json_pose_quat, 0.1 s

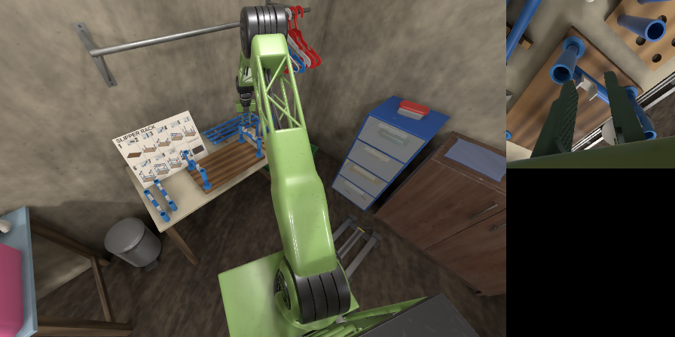R 977 -118 185, 0 0 -100, -22 -97 0, 32. Base. Camera 14 169 890, 62 -22 -75, -33 -95 0
{"arm": {"position": [0.977, -0.118, 0.185], "rotation": [0.002, -0.994, 0.112, 0.001], "gripper": 0.032}, "base": [0.000, 0.000, 0.000]}

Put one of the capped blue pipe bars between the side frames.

{"arm": {"position": [1.006, -0.114, 0.181], "rotation": [0.002, -0.981, 0.195, 0.001]}}
